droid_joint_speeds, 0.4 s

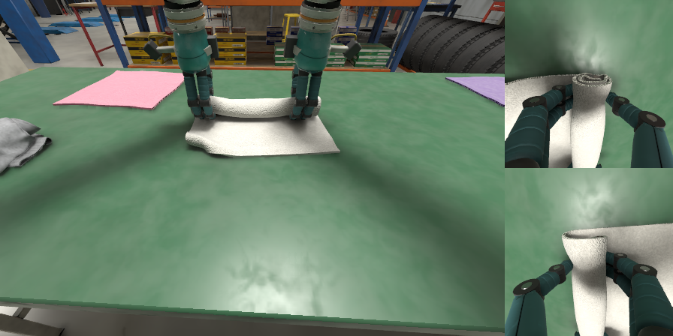R joints 102 32 -112 64 -71 53 46, 599 -99 847, 15 3 -99, -99 -2 -15, 40, tips 0 -32 146, 12 25 147, -12 26 148. L joints 95 33 -97 63 -84 61 49, 599 99 847, 15 -3 -99, 99 0 15, 39, tips 0 33 145, 12 -23 147, -12 -24 147. Torso joints 479. Base. Head 0 43. Camera 191 0 1039, 73 0 -68, 0 -100 0

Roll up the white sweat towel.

[-0.02, -0.01, 0.04, -0.06, 0.08, 0.10, -0.08, 0.44, 0.000, -0.003, 0.000, 0.000, 0.009, -0.002, 0.000, 0.010, -0.002, -0.01, -0.02, 0.02, -0.05, 0.07, 0.08, -0.07, 0.43, 0.000, 0.002, 0.001, 0.000, -0.008, 0.000, 0.000, -0.011, -0.001, 0.000, 0.000, 0.000, 0.000, 0.00, 0.00]
